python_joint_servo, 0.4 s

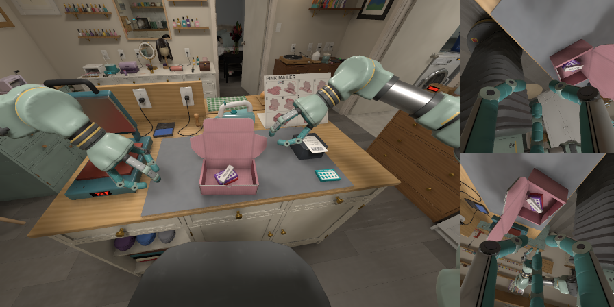R joints 99 52 -85 94 -74 86 19, 498 -152 1115, -5 70 -71, -100 1 7, 34, tips 0 -25 146, 21 12 146, -21 12 145. L joints 123 67 -115 124 -79 76 28, 380 217 1062, 0 -50 -87, 100 0 0, 44, tips 0 30 146, 26 -15 147, -26 -15 147. Torso joints 363. Base. Head -1 43. Camera 109 -1 1403, 73 -1 -68, -2 -100 0
right.servo_j([1.724, 0.901, -1.489, 1.647, -1.288, 1.494, 0.325])
right.gripper.move(0.034)
right.move_thumb(0.000, -0.025, 0.146)
right.move_index(0.021, 0.012, 0.146)
right.move_middle(-0.021, 0.012, 0.145)
left.servo_j([2.149, 1.170, -2.000, 2.160, -1.374, 1.326, 0.488])
left.gripper.move(0.044)
left.move_thumb(0.000, 0.030, 0.146)
left.move_index(0.026, -0.015, 0.147)
left.move_middle(-0.026, -0.015, 0.147)
torso.move(0.363)
base.move(0.000, 0.000, 0.000)
head.move(-0.016, 0.750)

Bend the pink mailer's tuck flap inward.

right.servo_j([1.656, 0.641, -1.426, 1.244, -1.186, 1.514, 0.190])
right.gripper.move(0.036)
right.move_thumb(0.000, -0.026, 0.146)
right.move_index(0.022, 0.013, 0.147)
right.move_middle(-0.022, 0.013, 0.146)
left.servo_j([2.150, 1.172, -1.999, 2.162, -1.374, 1.327, 0.489])
left.move_index(0.026, -0.015, 0.146)
head.move(-0.018, 0.749)
